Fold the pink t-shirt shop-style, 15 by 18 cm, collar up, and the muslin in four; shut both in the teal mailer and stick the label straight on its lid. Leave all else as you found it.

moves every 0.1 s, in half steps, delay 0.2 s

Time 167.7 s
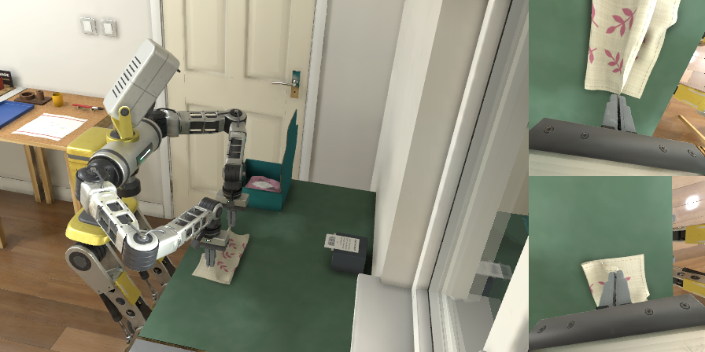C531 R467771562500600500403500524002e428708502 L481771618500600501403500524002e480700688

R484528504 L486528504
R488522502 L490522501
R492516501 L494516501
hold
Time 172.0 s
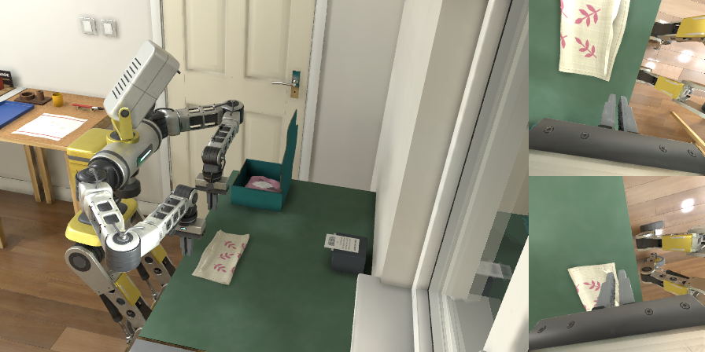C531 R450759561500600500403500523007e420703496 L464759624499600500403499523006e478694694

R517554508 L511554491
R515550504 L509548493
R510544503 L505542495
R506534501 L504532497
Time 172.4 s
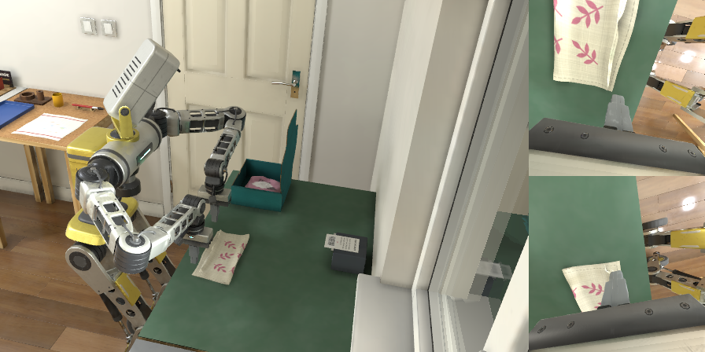C531 R455770564499600500403499524000e424708499 L467770621500600500403500523000e480699691

R504524501 L502524500
R502512500 L502512500
hold
hold
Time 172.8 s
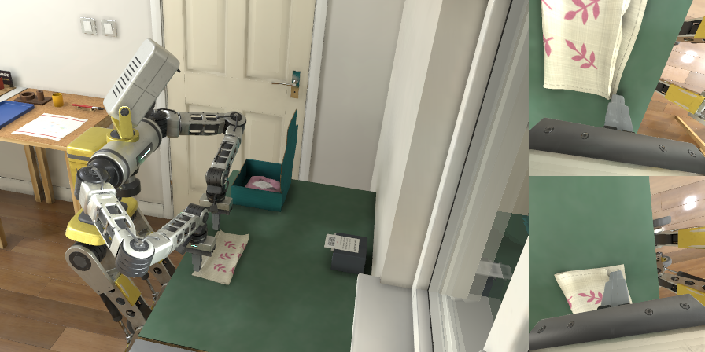C531 R456778564500600500403500524000e425712500 L467777621500600500403500523000e480703689

L500500500
R502500500
R506502499 L504502497
R510504499 L510506497
R512506498 L512508496
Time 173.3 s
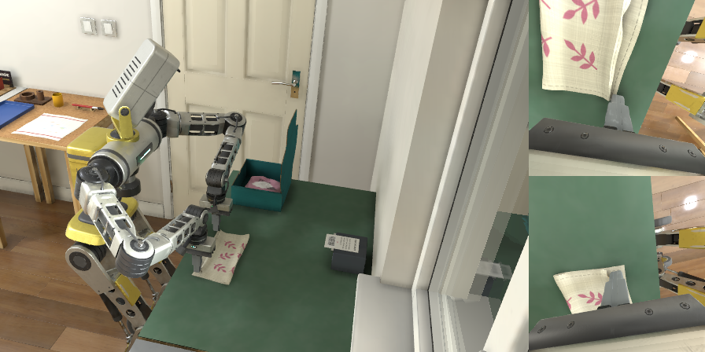C531 R456778564500600500403500524000e425712500 L468778621500600500403500523000e480703689

R512506498 L512508496
R512506498498498500500 L512506496
R512508496 L512506498
R512506496 L512506498
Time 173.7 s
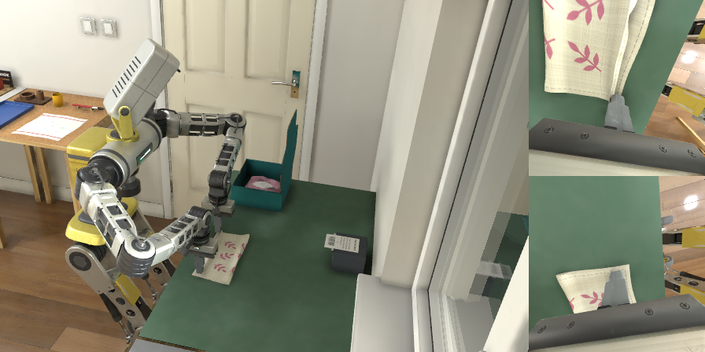C531 R459779564500600500403500524000e425712501 L470779620500600500403500523000e480704689

R512506496 L510508499
L506504497
hold
hold
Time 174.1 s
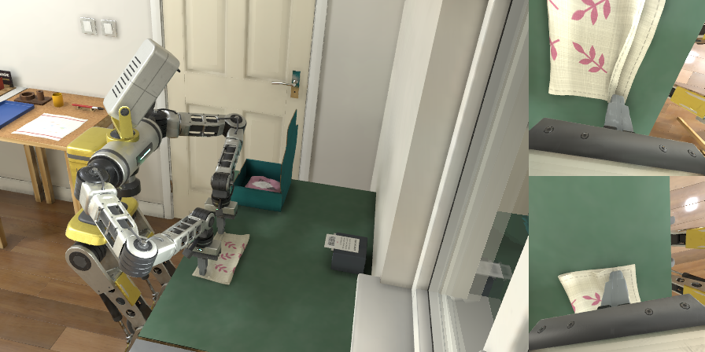C531 R461781563499600499403500523000e426713502 L472781620500600500403500523000e480705688

hold
R496500503 L496502501
R490500503 L492502503
R488500504502500498500 L490500503
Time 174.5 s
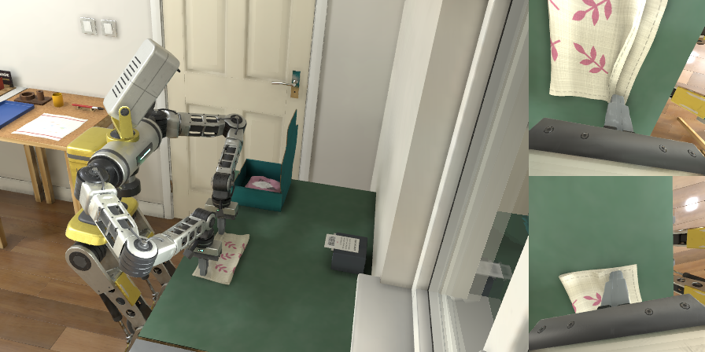C531 R461781563500600499403500523000e426713502 L473781619500600500403500523000e480705688

R488500502 L490500503
R488500502 L490500503
R488500504 L490500503
R488500504 L490502503
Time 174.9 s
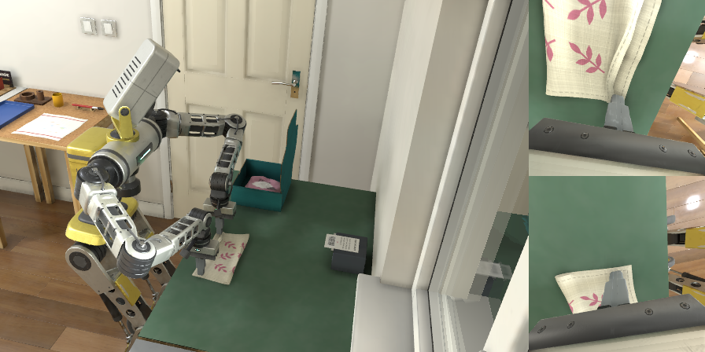C531 R459781564501600500403501523000e425713501 L471781620500600500403500523000e480705688

R488500502 L492502501
R492500501500502500500 L496500501
hold
hold
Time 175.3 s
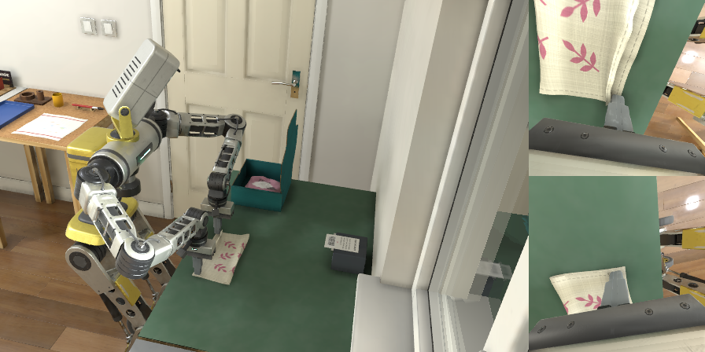C531 R457781564501600500403500523000e425713501 L469781620500600500403500523000e480705689

R500492500 L500488500500502500500
R500480500 L498478500
R500466500500498502500 L498466500
R498456500 L498458500
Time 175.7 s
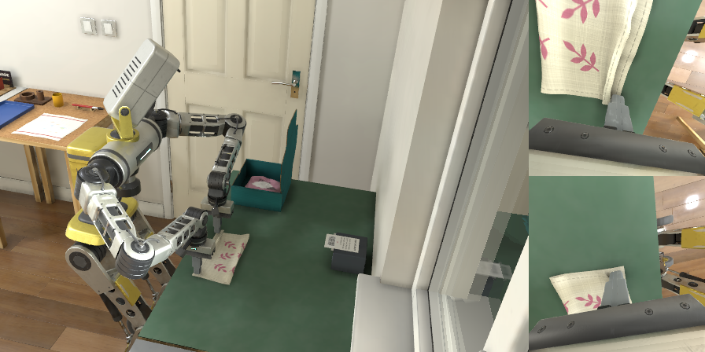C531 R456780564501600500403500524000e424713501 L469779620500600500403500524000e480705689

R495446495 L498454500
R490442487 L498454498
R488446483e484468482 L497460496
R487454481e484470486 L497470496
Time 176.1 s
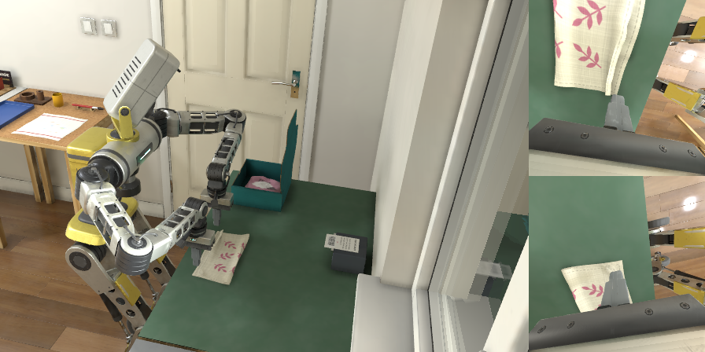C531 R456769564500600500403500523000e424709500 L468770621500600500403500524000e480701690

R490464483 L498480498
R492476487 L500488498
R495488493
hold
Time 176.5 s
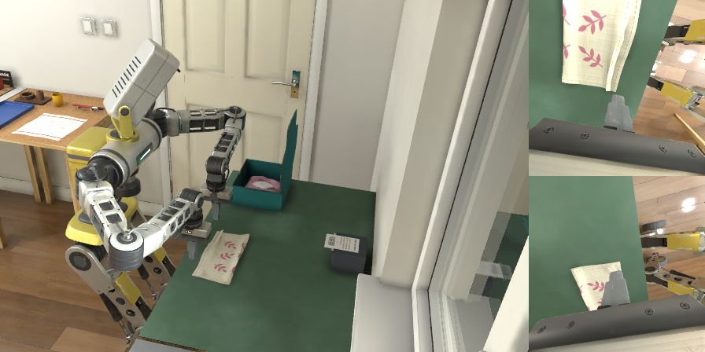C531 R453760560500600500403500523000e421703496 L468764620500600500403500524000e480697690

L500500500
hold
L500500500500500502510
R500498498500498500500 L501500496500494502506
R499498494500494500510 L503500490500488500508
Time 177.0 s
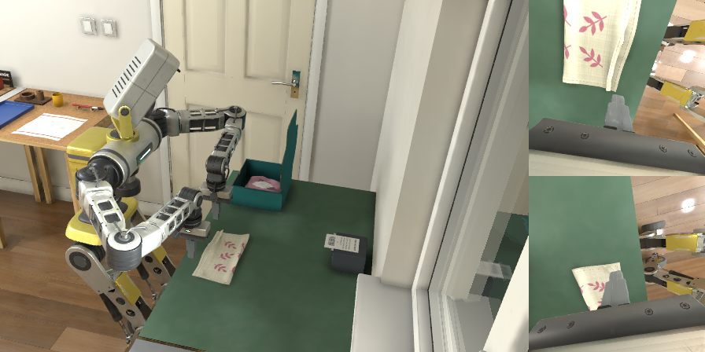C531 R453759560500600500403500523000e420702495 L468764620500600500403500524000e480697690

R498496488500490500506 L504500483500482500500
R496494484500488500504 L503500477500476500509e507496475
R494492483500486500500 L505500473500472500500
R493490479500484500505 L506500469500468500506
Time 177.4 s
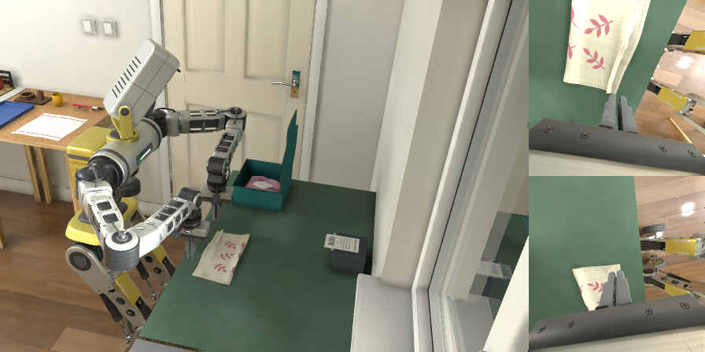C531 R452759558500600500402500518003e418702495 L468764617499600500401499514013e481697688

R495490478500482500500 L506500469500466500500
R495490478500482500500 L506500471500464500506
R493490481500484500500 L506500471500464500500
R493490481500484500504 L506500471500466500507
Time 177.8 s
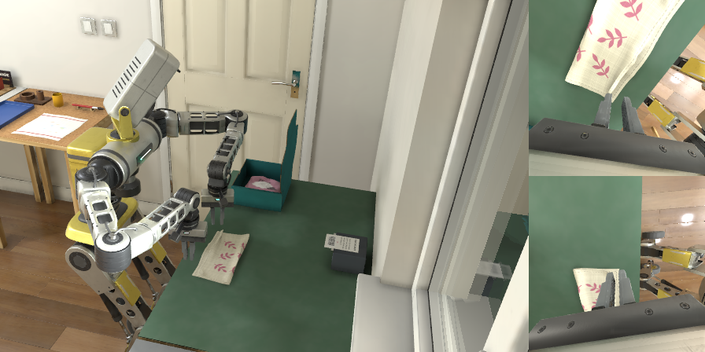C531 R451757554500600500400500506008e414701492 L470764611499600500401499490025e482697682

R493490481500482500500 L507500473500466500500
R494490483500482500500 L507500475500466500506
R494490483500484500500 L505500475500466498500
R494490483500484500505 L505500475500466498506
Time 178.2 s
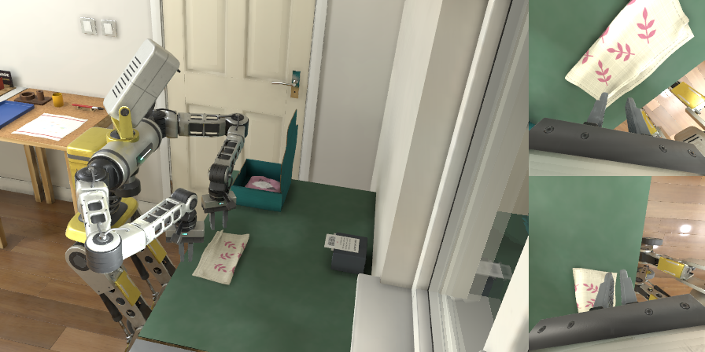C531 R450754549500600500400500493012e409700490 L471764605499600500407499464038e483698676

R493490481500482500500 L507500475500464500500
R494490483500482500500 L507500475500464500506e501500478
R496488482500484500500 L505500477500466500500e501494476
R496488484500482500505 L507502479500466500503
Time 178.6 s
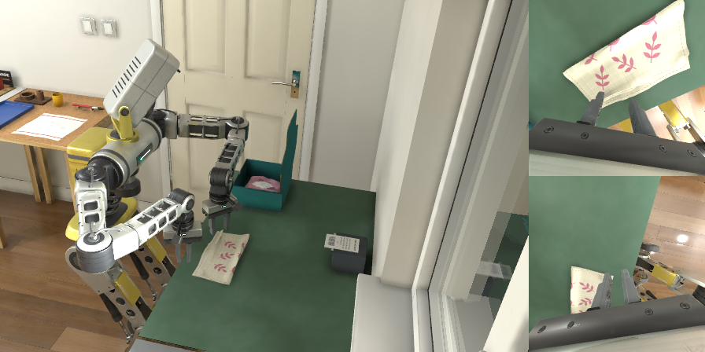C531 R448752545500600500402500480017e405699489 L472764599499600500419500441050e483700671

R494488485498480500500 L507504477500466500500
R492488485498478500503 L505506477500466500504
R492488483500476500500e479488495 L505510477500466500500
R492488485500476500500 L507514479500466500503
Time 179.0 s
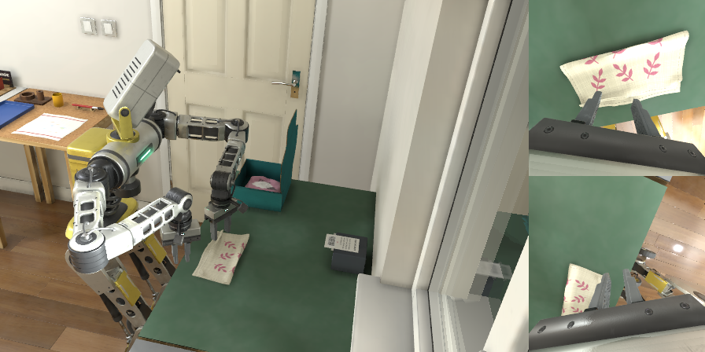C531 R447750542500600500406500466025e401698488 L473765594499600500437500422057e483699666

R494488487500476500500 L508520481500466500500
R494488487500474500504 L506526483500466500500
R494488487500474500500 L504528485500468498500
R494490489500474500500 L503530492500474498500
